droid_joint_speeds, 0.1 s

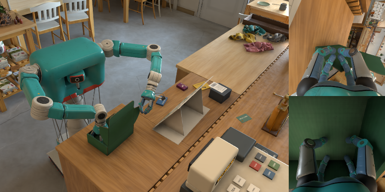R joints 91 35 -92 89 -86 72 16, 473 -93 815, -1 0 -100, -58 -82 1, 63, tips 0 -38 123, 38 0 123, 0 38 123, -38 0 123. L joints 76 62 -66 95 -73 40 24, 576 140 969, 37 -69 -62, 83 -5 55, 12, tips 0 13 123, 12 0 123, 0 -12 123, -12 0 123. Torso joints 373. Base. Camera 1348 -644 1973, -55 55 -63, 68 73 5

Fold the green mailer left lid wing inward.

[-0.01, 0.00, 0.00, -0.01, 0.00, 0.00, -0.01, 0.50, 0.000, 0.000, 0.000, 0.000, 0.000, 0.000, 0.000, 0.000, 0.000, 0.000, 0.000, 0.000, 0.11, 0.23, -0.24, 0.61, -0.59, -0.31, 0.91, 0.91, 0.000, 0.000, 0.000, 0.000, 0.000, 0.000, 0.000, 0.000, 0.000, 0.000, 0.000, 0.000, 0.000, 0.000, 0.000, 0.00]
